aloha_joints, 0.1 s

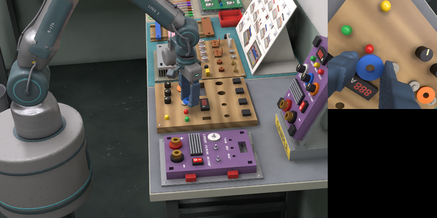R joints 13 26 110 9 46 -28, 517 -82 870, -2 11 -99, -16 98 12, 35. Torso joints 87. Base. Camera 2 -1546 1827, 24 81 -54, 94 -33 -7
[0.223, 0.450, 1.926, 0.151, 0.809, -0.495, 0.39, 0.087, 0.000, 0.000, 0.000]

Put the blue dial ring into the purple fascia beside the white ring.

[0.290, 0.460, 1.890, 0.119, 0.855, -0.702, 0.33, 0.087, 0.000, 0.000, 0.000]
